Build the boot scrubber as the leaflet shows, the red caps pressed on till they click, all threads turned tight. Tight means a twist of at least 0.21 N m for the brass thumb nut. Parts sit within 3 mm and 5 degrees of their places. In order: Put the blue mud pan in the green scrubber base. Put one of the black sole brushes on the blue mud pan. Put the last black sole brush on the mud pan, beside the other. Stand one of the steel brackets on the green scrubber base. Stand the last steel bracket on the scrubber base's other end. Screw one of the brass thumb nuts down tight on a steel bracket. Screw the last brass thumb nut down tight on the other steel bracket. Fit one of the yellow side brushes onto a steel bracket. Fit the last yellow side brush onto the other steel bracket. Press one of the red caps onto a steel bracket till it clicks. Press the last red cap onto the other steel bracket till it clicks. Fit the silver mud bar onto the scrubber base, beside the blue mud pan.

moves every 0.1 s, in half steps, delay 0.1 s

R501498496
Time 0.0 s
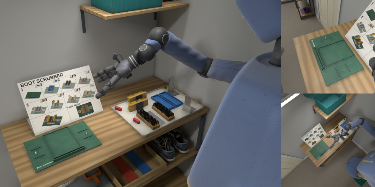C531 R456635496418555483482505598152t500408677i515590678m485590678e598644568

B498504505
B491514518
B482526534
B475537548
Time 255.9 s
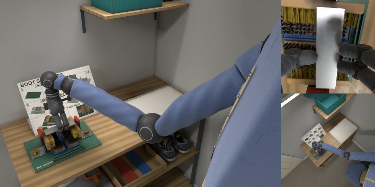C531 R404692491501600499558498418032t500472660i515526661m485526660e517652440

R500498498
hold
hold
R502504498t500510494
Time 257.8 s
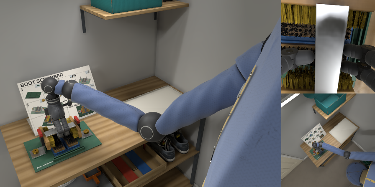C531 R403701491502600496558496418047t500464660i515534660m485534660e517652442

R502512496t500500499i500501500m500501500
Ri500499500m500499500
hold
hold
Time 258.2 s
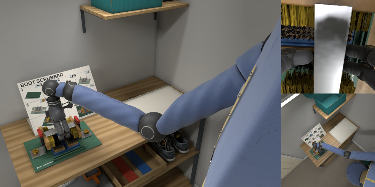C531 R403703491503600496558496418048t500464659i515534660m485534660e518652443

R498496500t500504500i500496500m500496500
R494494501i500496500m500495500
R493492505t500504500i500495500m500495500
R493492507t500506500i500495500m500495500
R495482505i500495500m500495500
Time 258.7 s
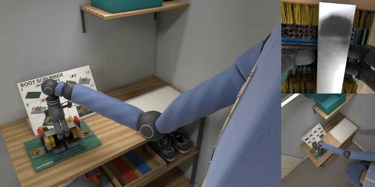C531 R402702493503600496558496418039t500468659i515530660m485529660e517650444

R498470502t500504500i500495500m500495500
R498464500t500503500i500495500m500495500
R498462500i500495500m500495500
R496464503t500503500i500495500m500495500
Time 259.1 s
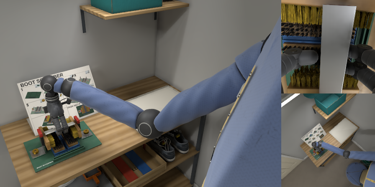C531 R401697494502600496558496418028t500473659i515524660m485524660e515649444

R495470507t500503500i500495500m500495500
R495476507t500504500i500495500m500495500
R495482505t500504500i500495500m500495500
R496486501t500504500i500494500m500494500
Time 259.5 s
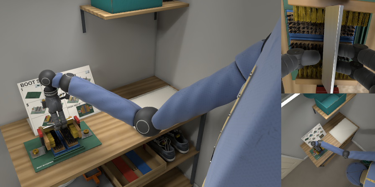C531 R400691495502600496558496418019t500477659i515518660m485518660e512646445

R498490500t500504500i500494500m500494500
R500492498t500504500i500494500m500494500
Rt500505499i500494499m500494499
Rt500505499i500494499m500495499
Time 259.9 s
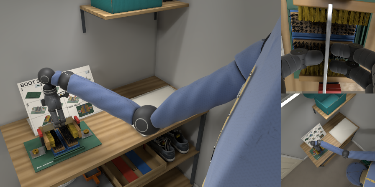C531 R399690496502600496558496418007t500482659i515511661m485511661e512645445

Rt500505500i500496500m500496500
Rt500502498i500498499m500498499
Rt500505496i500496497m500496497
Rt500507494i500494495m500494495
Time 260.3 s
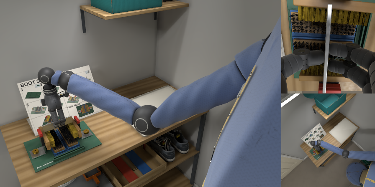C531 R399690496502600496558496418003t500484659i515509661m485509661e512645445

Rm500494496
Rt500508496i500493497m500493497
Re503500508
hold
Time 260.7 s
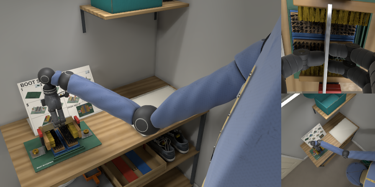C531 R399690496503600496558495418001t500485658i515508659m485508659e512646445

Re509504511
hold
Re507502511
hold
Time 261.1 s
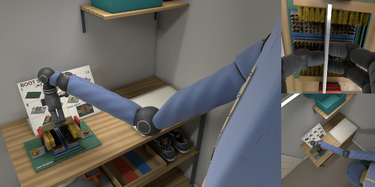C531 R399690496503600496558495418001t500485658i515508660m485508660e515648446

R503496494
R512488481501500504500e517518496
R527480463503500508500
R544482441506500515500
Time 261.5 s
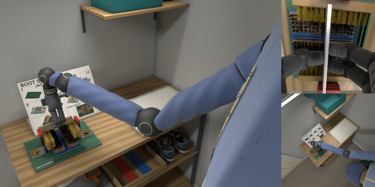C531 R401689494500600497558497418001t500485658i515508660m485508660e519653443

R554490424508500517500
R557508416504500513500
R552522420501500506500
R535542444497500494500
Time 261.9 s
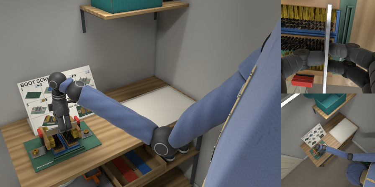C531 R412688478489599501557507418001t500485658i515508660m485508660e534668431

R518558468494500481500
R505562489493500479500
R501560494494500485500
R501550496497500492500
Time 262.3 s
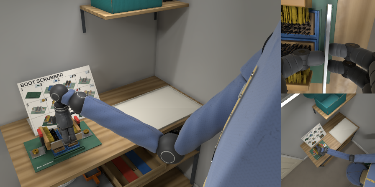C531 R416701473500600497558498418001t500485658i515508660m485508660e534668430

R502540496
R502522496
R502508496
hold
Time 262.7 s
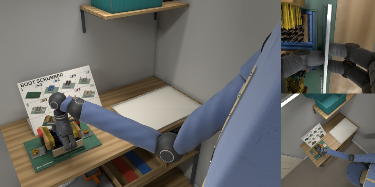C531 R416709472503600496558495418001t500485658i515508660m485508660e534669430

hold
hold
R498500498498500500500
R498504498496500499500
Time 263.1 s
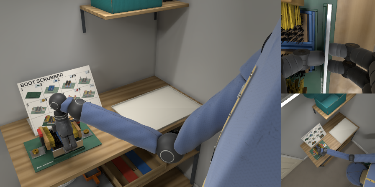C531 R416709472503600496558495418001t500485658i515508660m485508660e534668430

R498506498496500499500
R500506498
R500506498
R502508498
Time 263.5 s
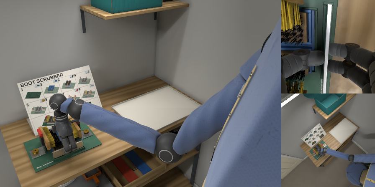C531 R416711473503600494558493419001t500485658i515508660m485508660e534668430

R502508496504500501500
R501510496506500503500
R499510496507498505500
R499510496509498507500
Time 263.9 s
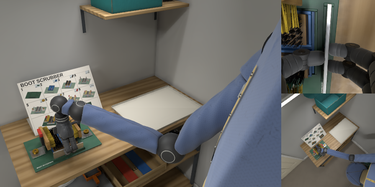C531 R416713473501600497558497418001t500485658i515508660m485508659e536670431

R499510494509500507500
R498498498500500498500
R499496496499500496500
Rt500507497i500493495
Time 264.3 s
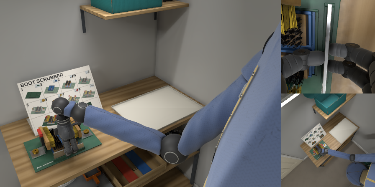C531 R416713473500600499558500418001t500485658i515508660m485508660e537670431

hold
hold
hold
R499496496502500502500
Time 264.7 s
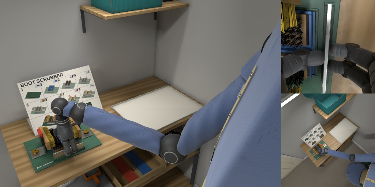C531 R416714473500600500558500418001t500485658i515508659m485508660e538671431

R501500496504500502500
R502504496505498505500
R501506496505498505500
R500504498505500505500
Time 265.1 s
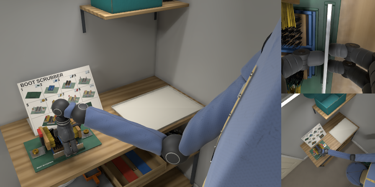C531 R416715472497600503558504419001t500485658i515508659m485508660e541672432

R500502498
R500500498502500500500
hold
hold
